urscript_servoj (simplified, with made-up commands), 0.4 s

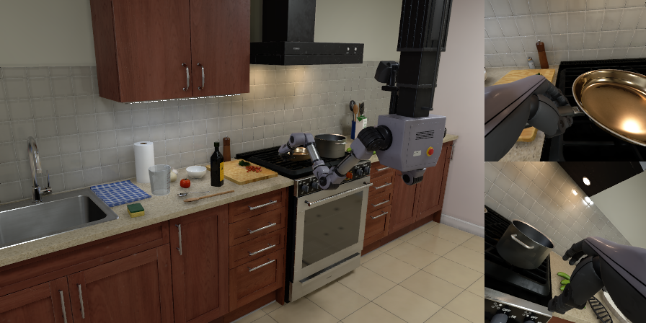R joints 20 11 133 7 -83 7, 548 -300 1104, 54 0 -84, 84 0 54, 78, tips 15 0 125, 25 93 125, 5 93 125, -15 94 122, -38 93 108. L joints 32 11 102 14 -84 44, 644 299 1020, 30 -44 -85, -87 -49 -4, 1, tips 15 -37 122, 22 -62 126, 5 -46 122, -11 -51 122, -29 -52 110. Torso joints 510. Base. Camera -1327 1572 1660, 87 -42 -28, -43 -90 0
right: servoj([0.3568, 0.1908, 2.3197, 0.1269, -1.4567, 0.1285])
right: rq_move(48)
right: set_thumb([0.015, 0.000, 0.125])
right: set_index([0.025, 0.093, 0.125])
right: set_middle([0.005, 0.093, 0.125])
right: set_ring([-0.015, 0.094, 0.122])
right: set_little([-0.038, 0.093, 0.108])
left: servoj([0.5536, 0.1963, 1.7869, 0.2462, -1.4701, 0.7594])
left: rq_move(251)
left: set_thumb([0.015, -0.037, 0.122])
left: set_index([0.022, -0.062, 0.126])
left: set_middle([0.005, -0.046, 0.122])
left: set_ring([-0.011, -0.051, 0.122])
left: set_little([-0.029, -0.052, 0.110])
set_torso([0.510])
set_base([0.000, 0.000, 0.0000])

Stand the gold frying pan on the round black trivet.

right: servoj([0.3576, 0.1903, 2.3175, 0.1267, -1.4550, 0.1277])
right: set_thumb([0.015, 0.000, 0.124])
right: set_ring([-0.015, 0.093, 0.122])
left: servoj([0.7411, 0.1359, 1.7823, 0.2035, -1.6446, 0.7673])
left: rq_move(255)
left: set_thumb([0.019, -0.066, 0.109])
left: set_index([0.020, -0.037, 0.116])
left: set_middle([0.005, -0.044, 0.121])
left: set_ring([-0.012, -0.051, 0.122])
left: set_little([-0.029, -0.053, 0.110])
set_base([0.000, 0.000, 0.0002])
